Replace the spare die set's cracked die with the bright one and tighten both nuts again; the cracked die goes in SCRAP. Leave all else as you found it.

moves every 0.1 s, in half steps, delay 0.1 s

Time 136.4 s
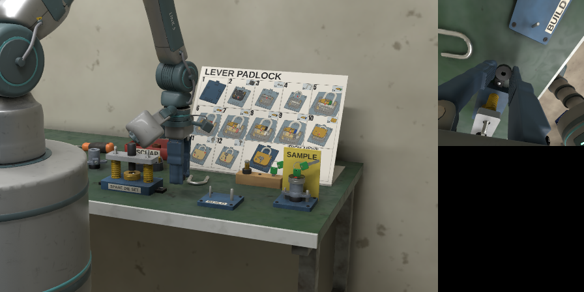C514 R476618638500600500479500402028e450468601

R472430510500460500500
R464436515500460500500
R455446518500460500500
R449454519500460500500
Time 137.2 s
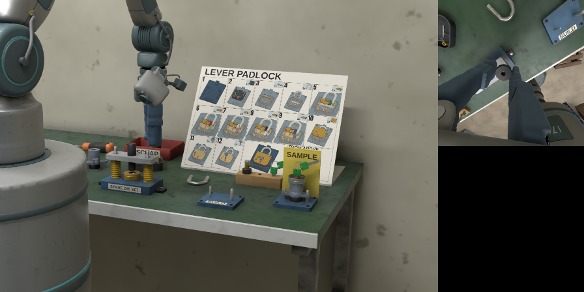C514 R461600644500600500530500405028e435457597

R492514501
hold
hold
hold
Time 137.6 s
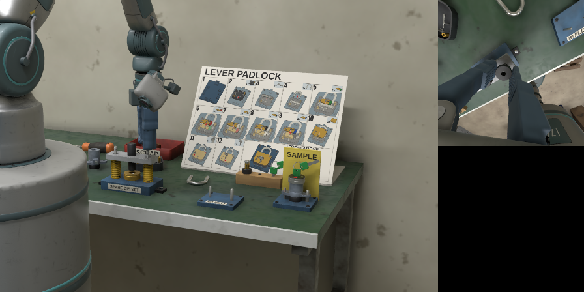C514 R459603645500600500534500406028e435458598

hold
hold
R498500498502508500500
R496504497502520498500
R494506497500532498500
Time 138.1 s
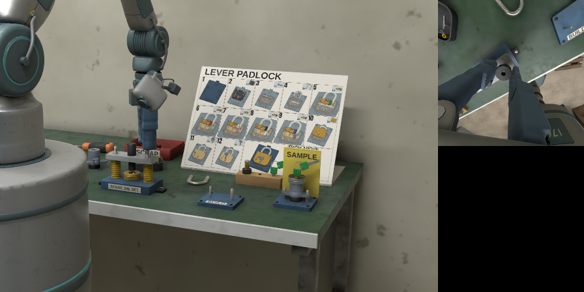C514 R459603644500600500527501404028e436458598

R492506499500536500500
R494506499500538500500
R494506497500538500500
R494510497500538500500
